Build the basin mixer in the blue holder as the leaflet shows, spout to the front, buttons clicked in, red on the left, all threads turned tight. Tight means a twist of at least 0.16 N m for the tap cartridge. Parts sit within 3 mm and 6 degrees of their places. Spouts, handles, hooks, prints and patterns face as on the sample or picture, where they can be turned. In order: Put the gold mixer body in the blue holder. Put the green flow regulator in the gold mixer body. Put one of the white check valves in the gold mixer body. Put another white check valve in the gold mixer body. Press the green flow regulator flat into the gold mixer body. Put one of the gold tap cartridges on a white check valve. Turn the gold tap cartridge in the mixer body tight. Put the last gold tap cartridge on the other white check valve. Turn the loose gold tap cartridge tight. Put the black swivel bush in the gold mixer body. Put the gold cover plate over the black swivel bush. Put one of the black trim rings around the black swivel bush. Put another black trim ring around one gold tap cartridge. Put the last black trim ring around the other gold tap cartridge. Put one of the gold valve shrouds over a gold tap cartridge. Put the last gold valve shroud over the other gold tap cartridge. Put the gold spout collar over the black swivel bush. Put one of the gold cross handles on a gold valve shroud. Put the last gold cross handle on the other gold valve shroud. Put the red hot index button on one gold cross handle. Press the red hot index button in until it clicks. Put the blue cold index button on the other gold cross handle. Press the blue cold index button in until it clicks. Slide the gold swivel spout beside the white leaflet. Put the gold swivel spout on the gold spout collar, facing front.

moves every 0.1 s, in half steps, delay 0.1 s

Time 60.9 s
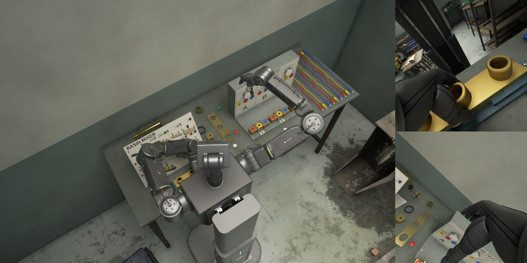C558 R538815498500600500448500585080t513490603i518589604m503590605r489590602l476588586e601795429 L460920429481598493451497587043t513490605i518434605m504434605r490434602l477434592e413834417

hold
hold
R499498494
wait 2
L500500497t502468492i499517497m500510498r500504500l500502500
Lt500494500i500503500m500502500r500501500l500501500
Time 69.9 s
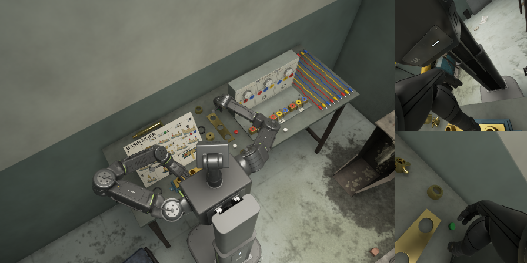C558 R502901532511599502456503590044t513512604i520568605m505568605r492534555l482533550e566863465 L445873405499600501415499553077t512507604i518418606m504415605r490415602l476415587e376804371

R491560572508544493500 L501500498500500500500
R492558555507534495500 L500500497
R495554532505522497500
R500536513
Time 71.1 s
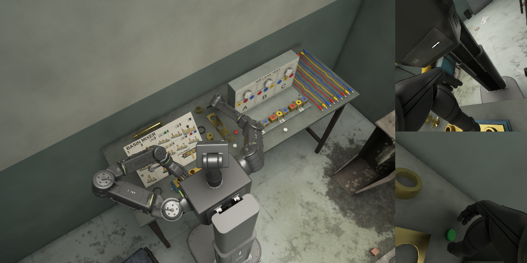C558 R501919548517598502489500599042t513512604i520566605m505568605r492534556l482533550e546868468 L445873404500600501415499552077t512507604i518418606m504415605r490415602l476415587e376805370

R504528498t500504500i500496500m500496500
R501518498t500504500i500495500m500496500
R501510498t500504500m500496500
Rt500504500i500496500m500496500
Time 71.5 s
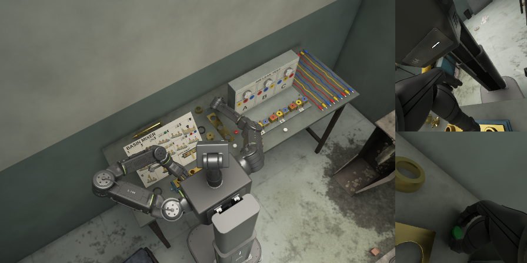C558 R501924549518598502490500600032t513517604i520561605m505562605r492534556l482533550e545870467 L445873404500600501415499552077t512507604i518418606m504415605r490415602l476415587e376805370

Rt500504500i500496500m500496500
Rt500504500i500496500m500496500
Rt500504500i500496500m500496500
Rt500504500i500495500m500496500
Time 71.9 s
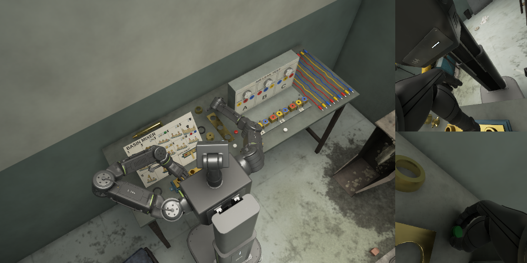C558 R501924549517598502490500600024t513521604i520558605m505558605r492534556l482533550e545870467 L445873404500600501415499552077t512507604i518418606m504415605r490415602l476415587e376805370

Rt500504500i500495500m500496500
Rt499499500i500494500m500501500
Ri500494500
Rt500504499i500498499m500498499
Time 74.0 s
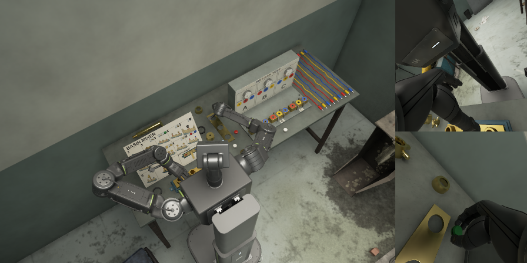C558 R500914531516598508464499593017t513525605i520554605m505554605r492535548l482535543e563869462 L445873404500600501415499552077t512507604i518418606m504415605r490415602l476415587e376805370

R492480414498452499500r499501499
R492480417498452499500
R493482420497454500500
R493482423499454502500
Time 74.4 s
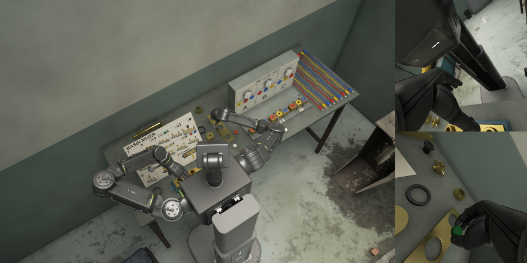C558 R498910515514598512437500578016t513525605i520554605m506554605r491536547l482535543e574864459 L445873404500600501415499552077t512507604i518418606m504415605r490415602l476415587e376805370

R493482423499454502500
R492482424500452500500
R492484424498452499500
R488484426498452499500
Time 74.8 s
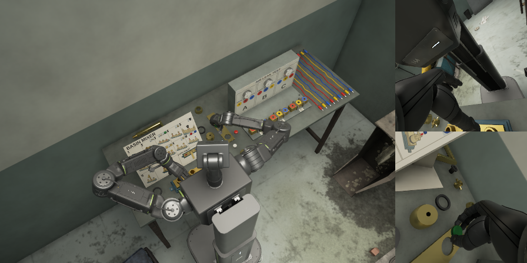C558 R496907502510598515418499557016t513525605i520554605m506554605r491536547l482535543e581859457 L445873404500600501415499552077t512507604i518418606m504415605r490415602l476415587e376805370

R485486426499452502500
R482486427499454502500
R481488428499454502500
R479488430500454500500
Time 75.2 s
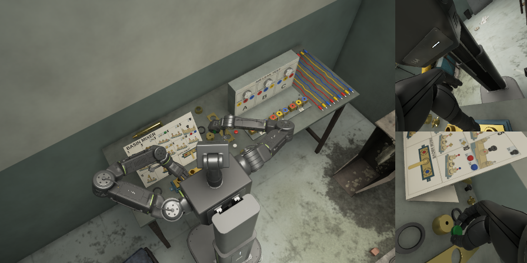C558 R494905490506598517406500533016t513525605i520554605m506554605r491536547l482535543e585854456 L445873404500600501415499552077t512507604i518418606m504415605r490415602l476415587e376805370

R478490431500452500500
R475492432500452500500
R473492432498452499500
R470494432498454499500
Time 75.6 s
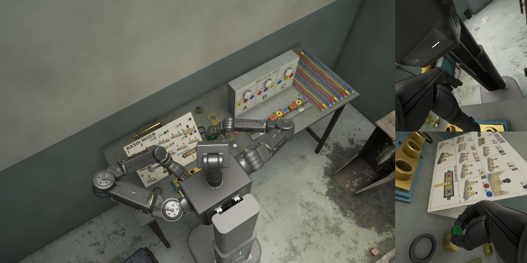C558 R490904479501598518400500505016t513525605i520554605m506554605r491536547l482535543e585853456 L445873404500600501415499552077t512507604i518418606m504415605r490415602l476415587e376805370

R470494432497454500500t501512496i499494498
R467496433499454502500t501511497i499495499m499495498
R466498434499454502500t501510497
R461498433500454500500i499496499
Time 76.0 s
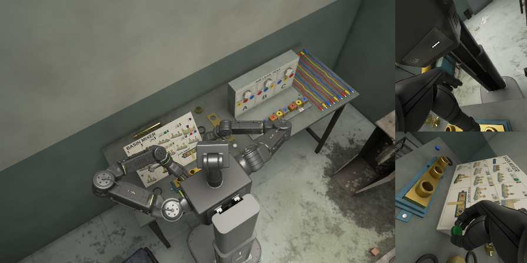C558 R485903469497598517402500481017t513524605i520553605m505554605r491536547l482535543e582856458 L445873404500600501415499552077t512507604i518418606m504415605r490415602l476415587e376805370

R460498432500454500500
R460498432500454500500
R458500431500454500500
R458500431500454500500
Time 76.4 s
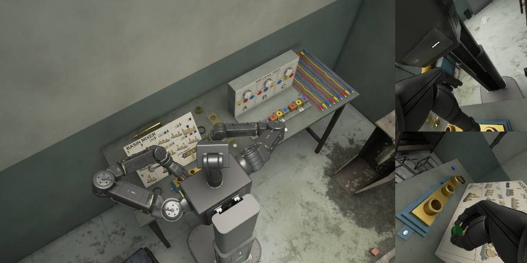C558 R478903457492598516411500455017t513524605i520554606m505554605r491536547l482535543e575861461 L445873404500600501415499552077t512507604i518418606m504415605r490415602l476415587e376805370

R455500428500454500500
R453498427500454500500
R452500423500454500500
R451502420500454500500
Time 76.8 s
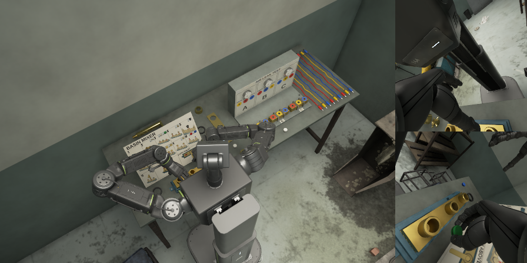C558 R470903445488598514426500432017t514524605i520554606m505554605r491536547l482535543e564867463 L445873404500600501415499552077t512507604i518418606m504415605r490415602l476415587e376805370

R451508420499456502500
R460514435499466502500
R472520452500478500500
R486518473500490500500
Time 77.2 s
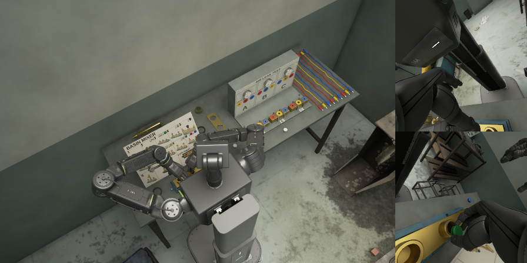C558 R461905431485598509448500415017t514524605i520554606m505554605r491536547l482535543e550872464 L445873404500600501415499552077t512507604i518418606m504415605r490415602l476415587e376805370

hold
hold
hold
hold
hold
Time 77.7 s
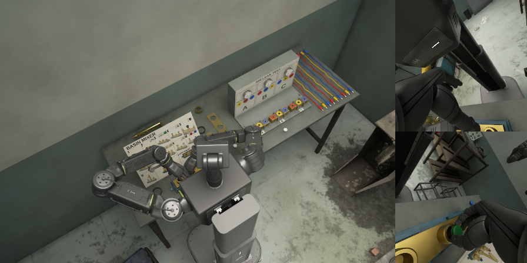C558 R460907429484598509450500413017t514524605i520554606m505554605r491536547l482535543e547874463 L445873404500600501415499552077t512507604i518418606m504415605r490415602l476415587e376805370

hold
R503500500
Rt500509498
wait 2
Rt500512497i499494498m501494498
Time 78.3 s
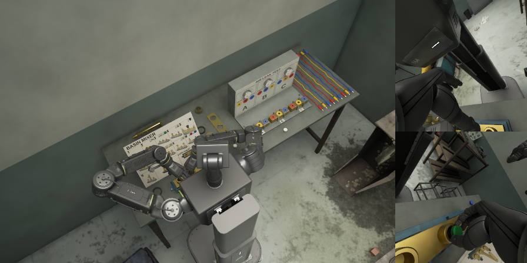C558 R460907429484598509450500413017t513524605i520554606m505554605r491536547l482535543e547874463 L445873404500600501415499552077t512507604i518418606m504415605r490415602l476415587e376805370

R502502497t500513496
R504506498498500499500m500494497
R504510498
R504510498t501513496
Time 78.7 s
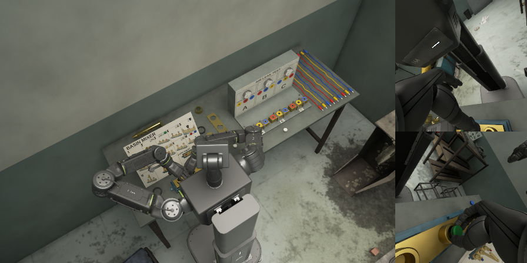C558 R460908429485598509450500413017t513524605i520553605m505554605r491536547l482535543e547874463 L445873404500600501415499552077t512507604i518418606m504415605r490415602l476415587e376805370

R502508497
hold
Rt502515495i499493498m500493497
Rt502517495m500492497
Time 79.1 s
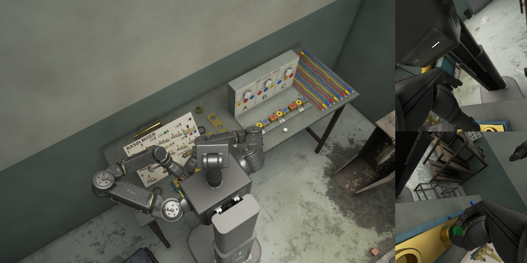C558 R460908429485599508450499413016t513524605i520553605m505554604r491536547l482535543e548875463 L445873404500600501415499552077t512507604i518418606m504415605r490415602l476415587e376805370

Rt502519494i499492498m500491497
Rt501514496i499494499m500493498
R501500498t500505499i500498499m500498499
Rt500499500i500501500m500501500
Rt500499500i500502500m500502500
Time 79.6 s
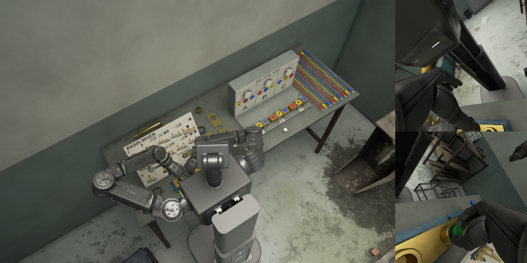C558 R460908429485599508450499413017t513524605i520553605m505554605r491536547l482535543e548875463 L445873404500600501415499552077t512507604i518418606m504415605r490415602l476415587e376805370

R501498498t500499500i500502500m500502500e498492506
R500492500499500492500t500498500i500503500m500503500e483480517
R498486499497500482500t500495500i500506500m500505500r500499501l500500501e466468529
R496480499493502474500e454460535
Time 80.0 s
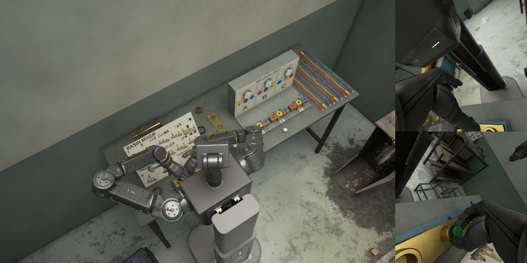C558 R460908429485599508450500413021t512522605i520555605m505556605r491536547l482535543e547874464 L445873404500600501415499552077t512507604i518418606m504415605r490415602l476415587e376805370

R496480499494502472500t500497499m500502500r500498505l500498504e453456534
R498486499495500481500t500499500r500499504l500499503e464468522
R501492498l501499505
R502496497500500497500i500501500r500500502
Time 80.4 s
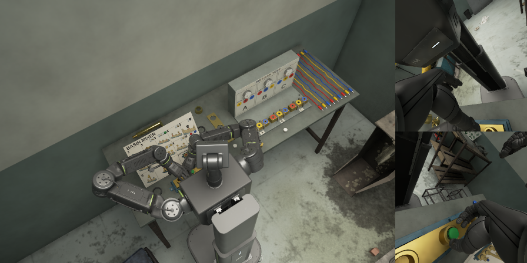C558 R460905429501600505450505414030t512518604i520560605m505560605r491534551l481534546e540867469 L445873404500600501415499552077t512507604i518418606m504415605r490415602l476415587e376805370

Rt500501500m500500501l501499503
Rr500500502
hold
Rt500504500i500498500m500497500r500500502l500500501
R501504498t500509500i500492501m500492500
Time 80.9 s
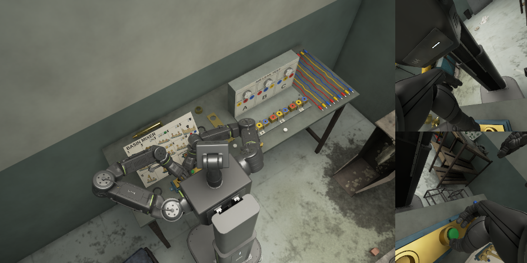C558 R460905429502600505450505414030t512518605i520561605m505560606r491534554l482533549e539866470 L445873404500600501415499552077t512507604i518418606m504415605r490415602l476415587e376805370

R501508498t500512500i500489501m500488500e500494503
R501508498t500505500i500490500m500494500e499492504
Rt500505499m500495499
R501502498t500504499i500496499m500497499
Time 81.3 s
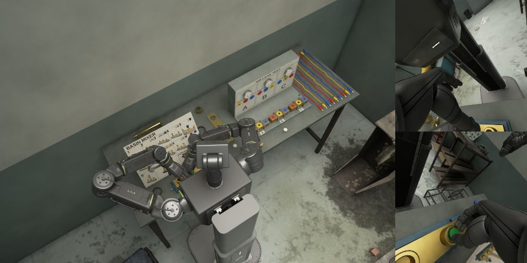C558 R460906429502600505450505414010t512528605i520551606m505550606r491534555l482533550e539866470 L445873404500600501415499552077t512507604i518418606m504415605r490415602l476415587e376805370

Rt501509497i499495498m500495498r500500499l501500498
Rt500499500i500499500m500499500r500500501l501500500
Rt501504499i500497499m500498499r501500500l500500499
R501504498t500497502i501502501m500502501r500500501l500500501
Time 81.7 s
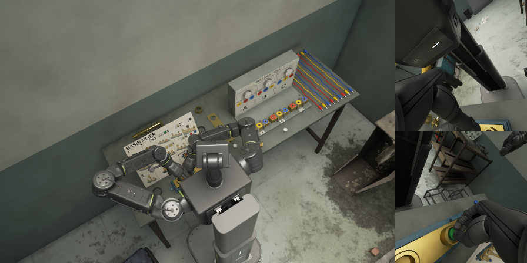C558 R460906429502600505450505414001t513533603i519546604m505547604r491534554l482533549e539865470 L445873404500600501415499552077t512507604i518418606m504415605r490415602l476415587e376805370

R501508498t500502500i500499500m500499500e499492504
R501512498t499498501i500502501m500501501
R503514500i500502501m500501501
R502516501t499498501i500503501m500502501
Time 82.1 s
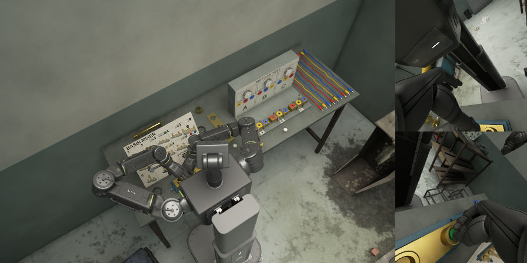C558 R460907429502600505450505414001t513532604i520546605m505546604r491534555l482533550e539864471 L445873404500600501415499552077t512507604i518418606m504415605r490415602l476415587e376805370

R502518501t499497501
R500518500i500503501m500502501
R501518498500500500500i501503500m500502501
R502518501t500498500i501504501m501503501
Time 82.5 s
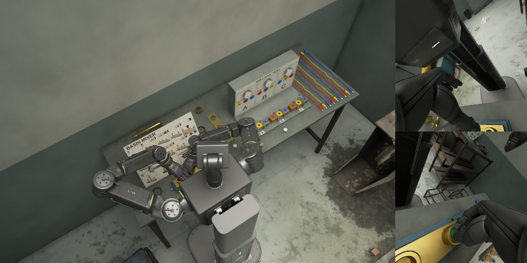C558 R460909428502600504450505414003t512531605i519545605m505547605r491534555l482533550e539865470 L445873403500600501415499552077t512507604i518418606m504415605r490415602l476415587e376805370

Ri501506501
Ri501507502
Ri501507503m500504502
Ri501506503m500503502
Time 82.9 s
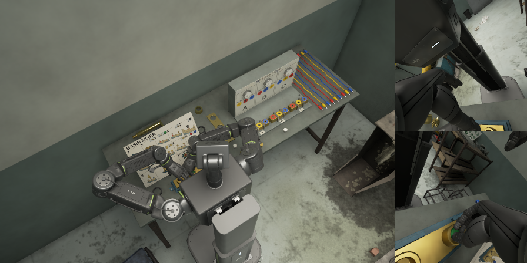C558 R460909428502600504450504414004t512529605i519546603m506547604r491534555l482533550e539865470 L445873403500600501415499552077t512507604i518418606m504415605r490415602l476415587e376805370

R503512502t501502499i501507502
R503496502t500497500i501511502m500507501
R503474502t500487500i501518502m500516501
R502450501t500481501i501521502m500520501
R501432498t500483500i500515500m500516500e491458521
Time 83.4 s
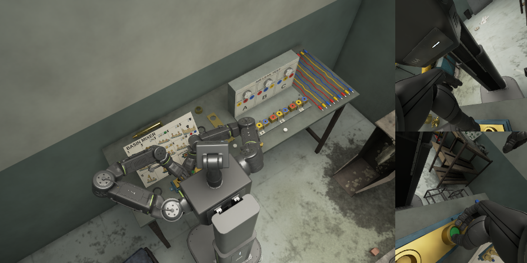C558 R460908429502600504450505414014t512527604i520554605m505553605r491534555l482533550e539865471 L445873404500600501415499552077t512507604i518418606m504415605r490415602l476415587e376805370

R501434496e490448525
R501446496m500503500e491454521
R501468498
hold
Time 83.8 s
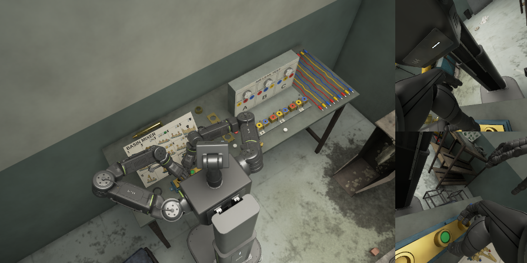C558 R460897429502600505450505414046t512510604i520569605m505569605r491534555l482533550e538857474 L445873404500600501415499552077t512507604i518418606m504415605r490415602l476415587e376805370

hold
hold
B499500500
B492502500
B480506501
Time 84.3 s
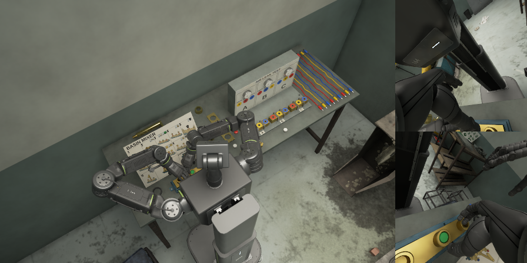C558 R460896429502600504450505414046t512510604i520569605m505569605r491534555l482533550e537856475 L445873404500600501415499552077t512507604i518418606m504415605r490415602l476415587e376805370

R503498493 B465510501
B453514501
B444516501
B441517502
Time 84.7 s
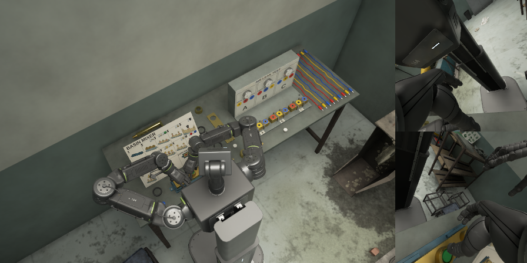C558 R464896417502600504450504414046t512510604i520569605m505569605r491534555l482533550e541856462 L448873392500600501415499552077t512507604i518418606m504415605r490415602l476415587e380804357

L499500502 B442516502
B448515502
B458512501
B471508501
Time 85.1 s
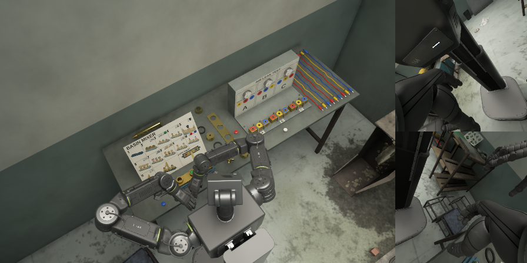C558 R469896394502600505450505413046t512510604i520569605m505569605r491534555l482533550e547856438 L454872369500600501414499552077t512507604i518418606m504415605r490415602l476415587e386805333

B486504500
hold
hold
hold
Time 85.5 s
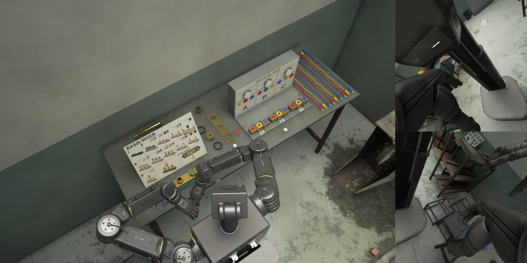C558 R472896383502600505451505413046t512510604i520569605m505569605r491534555l482533550e549856431 L457872358500600501414499552077t512507604i518418606m504415605r490415602l476415587e388805325

hold
hold
hold
hold
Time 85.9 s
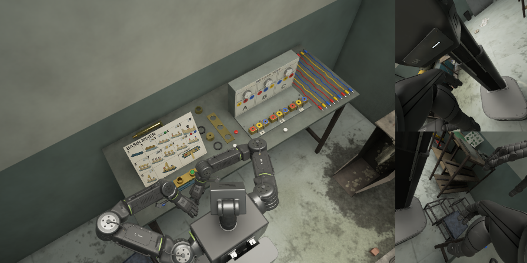C558 R472896384502600504451505413046t512510604i520569605m505569605r491534555l482533550e549856431 L457873359500600501414499552077t512507604i518418606m504415605r490415602l476415587e388805325

hold
hold
hold
hold
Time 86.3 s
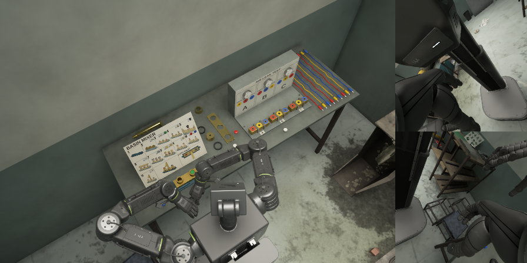C558 R472896384502600504451505413046t512510604i520569605m505569605r491534555l482533550e549856431 L457873359500600501414499552077t512507604i518418606m504415605r490415602l476415587e388805325

R510494510500502500500
R519490528500506500500
R535494556500512500500
R550504578499520502500
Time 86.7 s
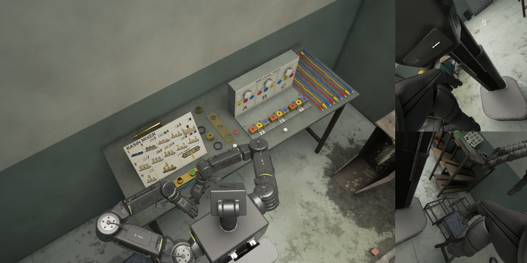C558 R473895386502600504449505414046t512510604i520569605m505569605r491534555l482533550e551856431 L457873359500600501414499552077t512507604i518418606m504415605r490415602l476415587e388805325

R562512596499526502500
R567516605499530502500
R567518608500532500500
R567520608500534500500
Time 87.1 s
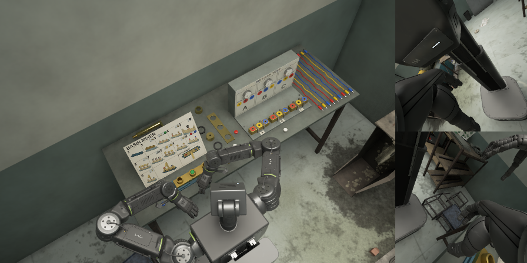C558 R482896401502600503438503422046t512510604i520569605m505569605r491534555l482533550e567853430 L457873359500600501414499552077t512507604i518418606m504415605r490415602l476415587e388805325

R567518608502536501500
R567518608502538501500
R567518608502540501500
R567520608499540502500e552476477
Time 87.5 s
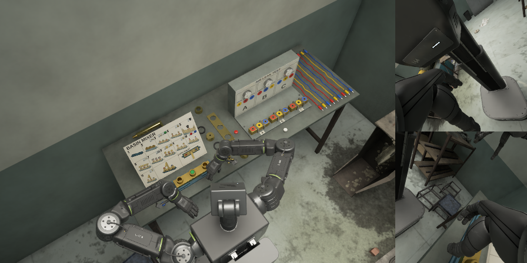C558 R494900420501600502423502436046t512510604i520569605m505569605r491534555l482533550e582849425 L457873359500600501414499552077t512507604i518418606m504415605r490415602l476415587e388805325

R567520608499538502500e541478481
R566520607500538500500
R566518607500538500500
R566518607502536501500
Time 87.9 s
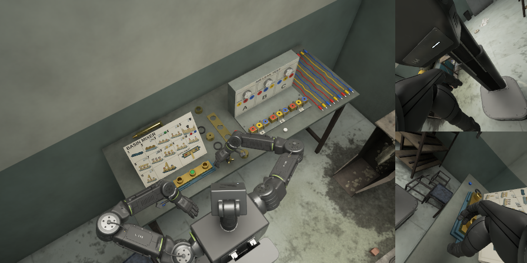C558 R505903439501600501410501456046t512510604i520569605m505569605r491534555l482533550e590845421 L457873359500600501414499552077t512507604i518418606m504415605r490415602l476415587e388805325

R567520608502534501500
R566522607502534501500
R562528601500532500500
R557534592500528500500
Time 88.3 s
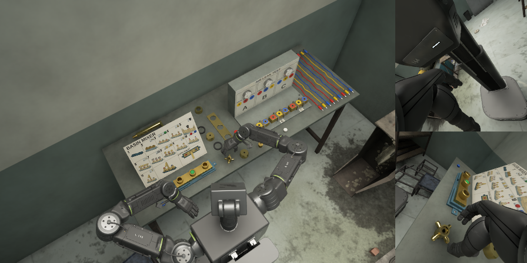C558 R517907458500600500403500476046t512510604i520569605m505569605r491534555l482533550e593845420 L457872359500600501414499552077t512507604i518418606m504415605r490415602l476415587e388805325

R542540567500520500500
R524542540
R509530515
hold
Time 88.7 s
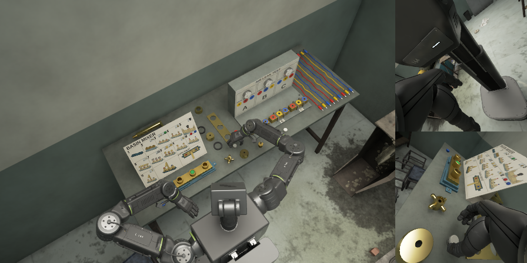C558 R525914472500600499401500489046t512510604i520569605m505569605r491534555l482533550e590848420 L457873360500600501414499552077t512507604i518418606m504415605r490415602l476415587e388805325

hold
hold
hold
hold
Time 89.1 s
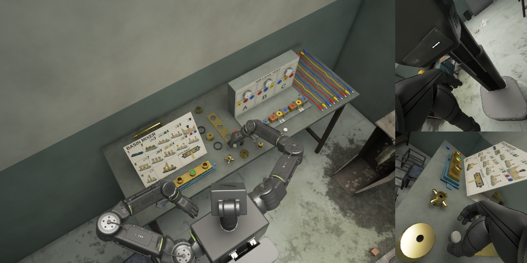C558 R525916472500600500401500489046t512510604i520569605m505569605r491534555l482533550e590849421 L457872359500600501414499552077t512507604i518418606m504415605r490415602l476415587e388805325

R497498498
hold
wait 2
R498486499
R496476502500502500500
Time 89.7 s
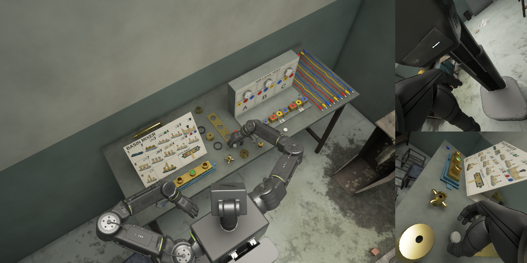C558 R525916472500600500401500489046t512510604i520569605m505569605r491534555l482533550e589849421 L457873359500600501414499552077t512507604i518418606m504415605r490415602l476415587e388805325

R494476511
R493486515
R494504513e481502511
R497518507
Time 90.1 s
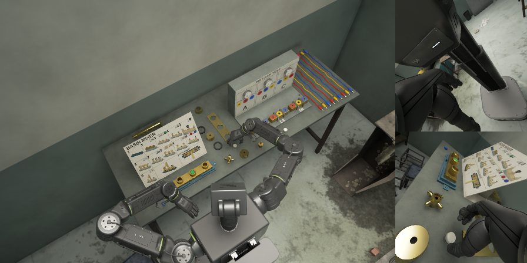C558 R524913473500600500400500490046t512510604i520569605m505569605r491534555l482533550e589849421 L457872359500600501414499552077t512507604i518418606m504415605r490415602l476415587e388805325

R499518502
hold
hold
hold
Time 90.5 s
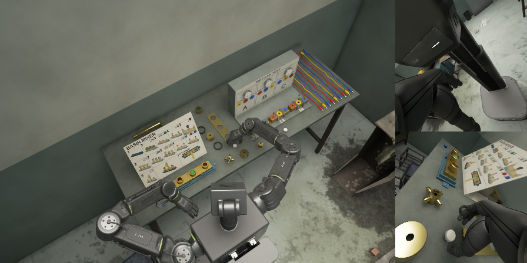C558 R524915475500600500400500490046t512510604i520569605m505569605r491534555l482533550e587849422 L457873359500600501414499552077t512507604i518418606m504415605r490415602l476415587e388805325

R500508497502500501500t500504500i500497500m500497500
R501520498t500506500i500495500m500495500
R501530498i500495500m500495500
R501532498t500505500i500495500m500495500
